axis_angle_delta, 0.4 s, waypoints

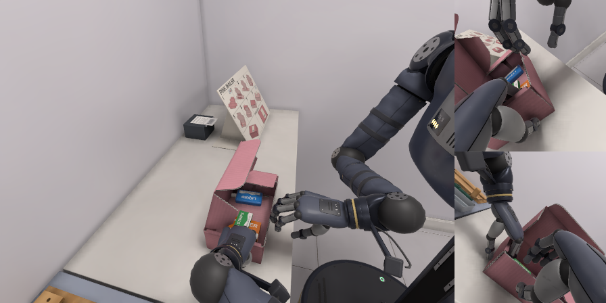R 388 120 100, 55 -9 -83, 84 7 54, 36, tips 15 18 124, 21 64 124, 4 75 125, -12 75 122, -27 78 109. L 473 162 20, 0 -23 -97, 7 97 -23, 5, tips 16 -40 123, 21 -60 124, 4 -60 125, -12 -63 121, -28 -63 109. Base. Camera 412 461 543, 25 -79 -56, -96 -28 -4

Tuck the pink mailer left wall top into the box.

right position: -0.5 -8.4 0.9; rotation: -0.47 0.88 0.10 10.4; gripper: 4.2; thumb: 0.0 0.0 0.0; index: 0.0 1.2 0.1; middle: 0.0 0.0 0.0; ring: 0.0 0.0 0.0; little: 0.0 0.0 0.0
left position: -0.8 -0.9 -0.2; rotation: -0.08 0.27 0.96 1.4; gripper: 0.0; thumb: 0.1 -0.9 -0.3; index: 0.0 0.7 -0.2; middle: 0.1 0.7 -0.2; ring: 0.0 0.0 0.0; little: 0.1 0.2 0.0
